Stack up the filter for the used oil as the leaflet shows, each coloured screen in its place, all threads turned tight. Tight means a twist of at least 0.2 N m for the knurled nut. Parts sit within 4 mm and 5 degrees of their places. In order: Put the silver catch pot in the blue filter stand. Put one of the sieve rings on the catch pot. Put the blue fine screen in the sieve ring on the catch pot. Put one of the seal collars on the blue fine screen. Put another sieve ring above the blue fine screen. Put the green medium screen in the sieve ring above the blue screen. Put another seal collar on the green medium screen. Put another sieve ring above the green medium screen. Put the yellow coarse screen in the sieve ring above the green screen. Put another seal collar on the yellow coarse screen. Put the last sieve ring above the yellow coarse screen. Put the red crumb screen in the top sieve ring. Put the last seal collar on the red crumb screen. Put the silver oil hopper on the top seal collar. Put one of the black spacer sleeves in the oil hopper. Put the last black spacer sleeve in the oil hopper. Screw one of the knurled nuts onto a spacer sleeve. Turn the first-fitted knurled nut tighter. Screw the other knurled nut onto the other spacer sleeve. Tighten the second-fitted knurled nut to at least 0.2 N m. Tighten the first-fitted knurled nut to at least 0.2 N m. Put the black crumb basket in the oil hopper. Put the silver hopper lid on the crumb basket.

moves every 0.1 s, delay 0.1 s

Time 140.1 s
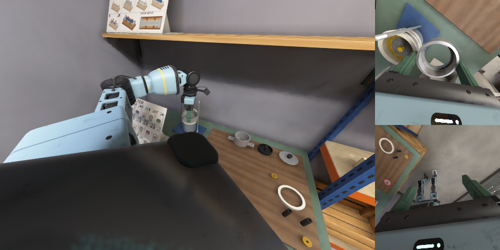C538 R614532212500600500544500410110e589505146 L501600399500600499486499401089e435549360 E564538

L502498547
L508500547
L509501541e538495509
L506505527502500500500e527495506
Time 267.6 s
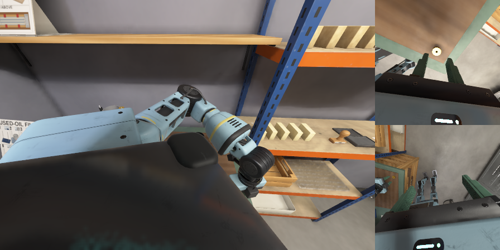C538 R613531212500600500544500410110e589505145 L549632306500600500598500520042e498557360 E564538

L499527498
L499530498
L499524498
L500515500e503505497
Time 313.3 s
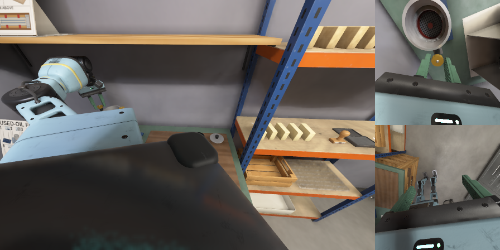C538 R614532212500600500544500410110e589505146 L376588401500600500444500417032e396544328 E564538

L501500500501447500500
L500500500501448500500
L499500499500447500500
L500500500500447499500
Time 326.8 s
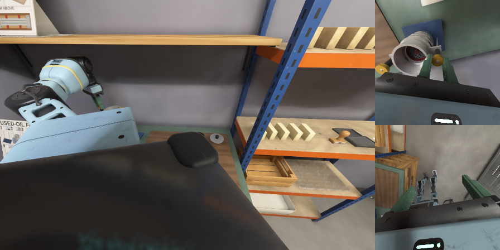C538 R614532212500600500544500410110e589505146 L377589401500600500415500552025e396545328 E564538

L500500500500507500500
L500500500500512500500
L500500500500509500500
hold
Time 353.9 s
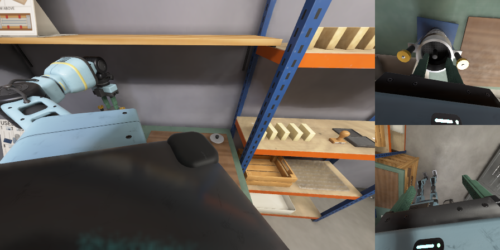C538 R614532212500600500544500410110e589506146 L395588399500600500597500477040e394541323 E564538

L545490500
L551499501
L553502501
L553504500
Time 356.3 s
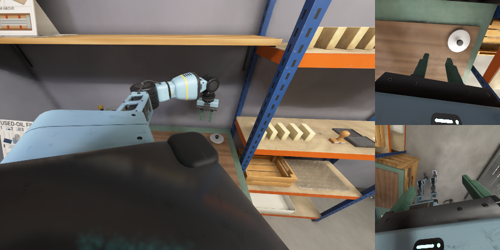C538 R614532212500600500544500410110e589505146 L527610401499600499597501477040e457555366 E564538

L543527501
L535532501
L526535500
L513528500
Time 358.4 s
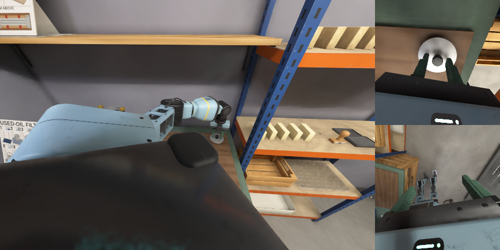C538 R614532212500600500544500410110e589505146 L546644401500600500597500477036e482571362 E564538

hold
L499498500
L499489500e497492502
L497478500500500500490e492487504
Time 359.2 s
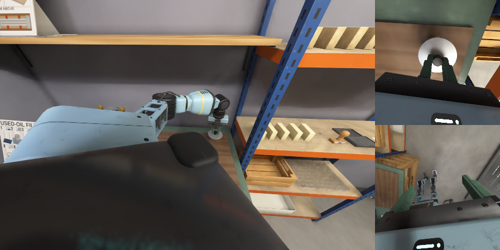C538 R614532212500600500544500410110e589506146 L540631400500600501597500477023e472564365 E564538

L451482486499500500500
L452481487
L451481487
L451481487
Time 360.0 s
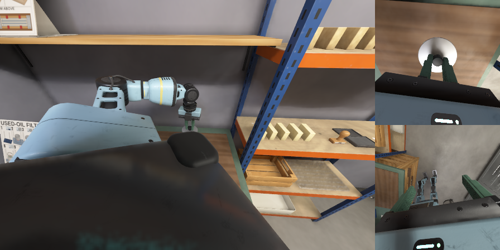C538 R614532212500600500544500410110e589506146 L498614389500600501597500477023e429546357 E564538

L452481488499500500500e462480471
L452482488e464481468
L452481487e465483465
L451481487e468485463
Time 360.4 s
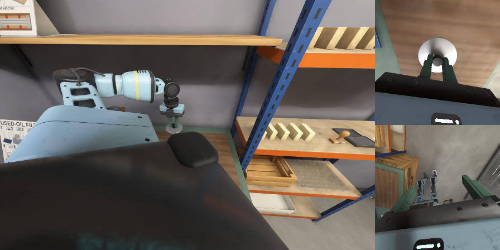C538 R614532212500600500544500410110e589505146 L477606383501600500597499477023e411537344 E564538

L452481488e471487461
L452482488e474489460
L452481488e476491458
L452481488e480493459
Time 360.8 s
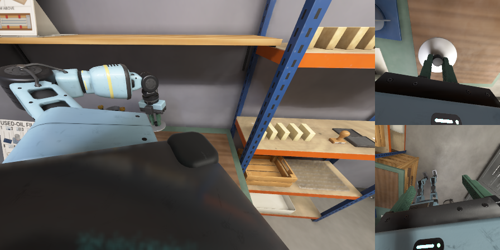C538 R614532212500600500544500410110e589506146 L455597377501600500597499477023e398531327 E564538

L451483491e484494461
L451483494e487496465
L450484498e490498470
L449486503e493499477
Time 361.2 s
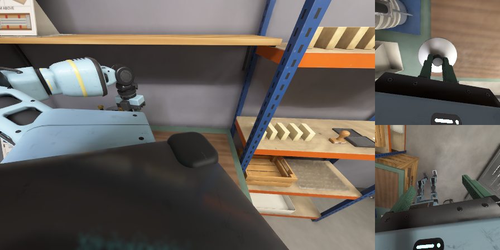C538 R614532212500600500544500410110e589505146 L433589373501600500597499477023e390529309 E564538

L449488508e494507485
L450489512e495515493
L450491515e497512500
L452492519501500501500e501504507
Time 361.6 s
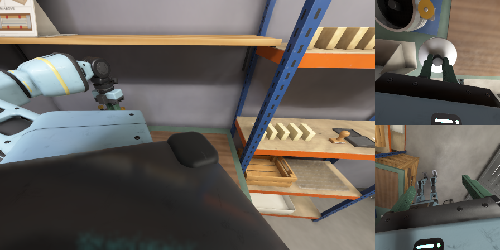C537 R614532212500600500544500410110e589506146 L414584374501600500597499477023e387532302 E564538

L461493530e506499522
L473495541e512499536
L488498545
L498501542
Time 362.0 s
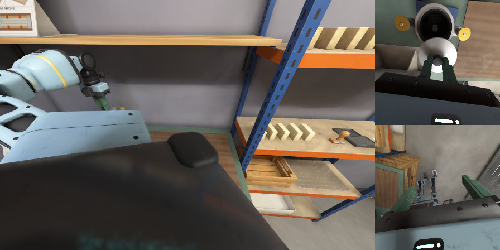C537 R614532212500600501544500410110e589506146 L393581387502600500597498477023e389533311 E564538

L502505528
L502509513
L501506505
hold
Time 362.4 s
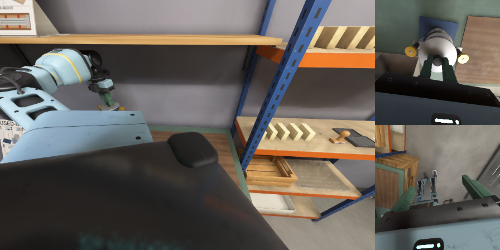C538 R614532212500600500544500410110e589505145 L392583399501600500597499477023e394534322 E564538

L501500501500500501500
hold
L501500500
L501502499
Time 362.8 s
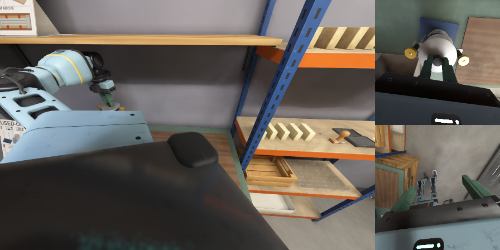C538 R614532212500600500544500410110e589505146 L393584399500600500597500477023e394534323 E564538

L501504498
L501505498
L501505499
L500505500
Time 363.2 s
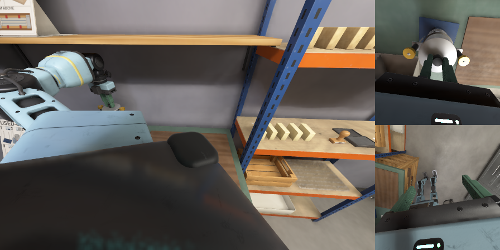C538 R614532212500600500544500410110e589505146 L393585399500600500597500477023e394535322 E564538

L500505500
L500504500
L500503500
L500502500
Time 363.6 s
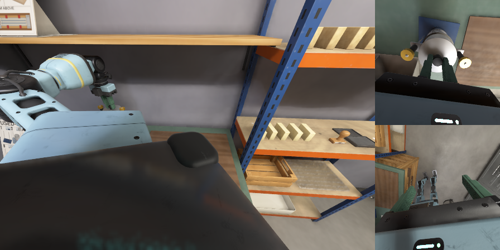C538 R614532212500600500544500410110e589505146 L393587399500600500597500477023e394536322 E564538

hold
hold
L500500500500500500500
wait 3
L500500500500500500517
hold
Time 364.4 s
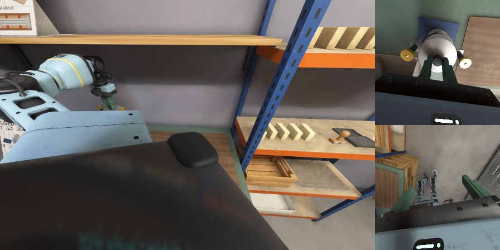C538 R614532212500600500544500410110e589505146 L393587399501600500597500477023e394536322 E564538

hold
hold
L500497500
L500489500
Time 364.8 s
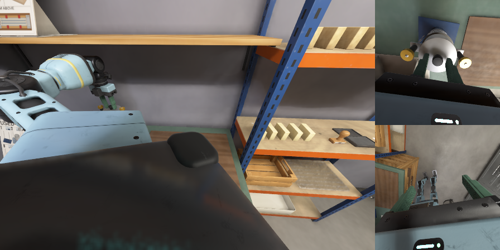C538 R614532212500600500544500410110e589505146 L393587399501600500597499477040e394536322 E564538

L496484498
L488485493
L477490486
L466495479
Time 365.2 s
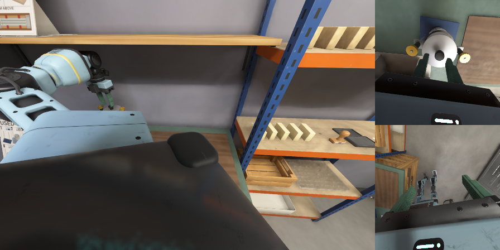C538 R614532212500600500544500410110e589505146 L391582397501600500597499477040e393534321 E564538

L459499475
L457500474
L462500477
L472500483
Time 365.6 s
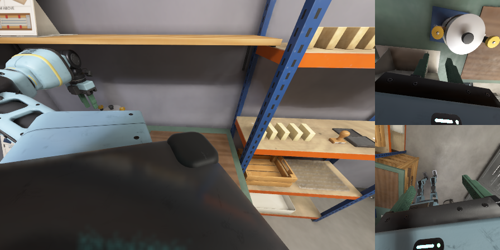C538 R614532212500600500544500410110e589505146 L374581387501600500597499477040e390534312 E564538

L483500489
L492500495
hold
hold
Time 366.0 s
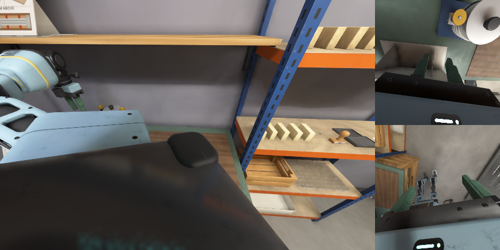C538 R614532212500600500544500410110e589505146 L365581381501600500597499477040e388534308 E564538

hold
hold
hold
hold
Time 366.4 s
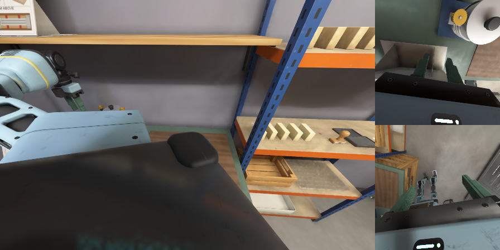C538 R614532212500600500544500410110e589505146 L365581381501600500597499477040e388534308 E564538

hold
hold
hold
hold
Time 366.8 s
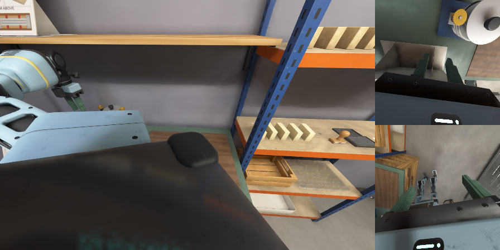C538 R614532212500600500544500410110e589505146 L366581381501600500597499477040e388534308 E564538

done
